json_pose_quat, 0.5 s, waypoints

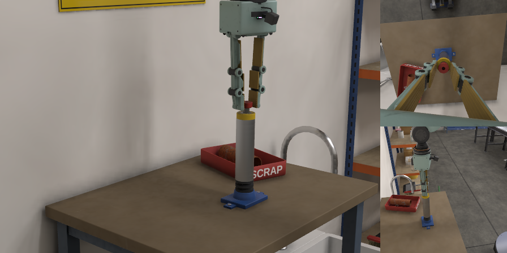R 885 -1 269, 0 0 -100, 19 98 0, 39. Camera -50 1234 577, 65 -72 -24, -74 -67 0
{"arm": {"position": [0.885, -0.001, 0.269], "rotation": [0.001, -0.096, -0.995, 0.001], "gripper": 0.039}}

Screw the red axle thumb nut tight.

{"arm": {"position": [0.885, -0.001, 0.270], "rotation": [0.001, -0.338, -0.941, 0.000], "gripper": 0.001}}
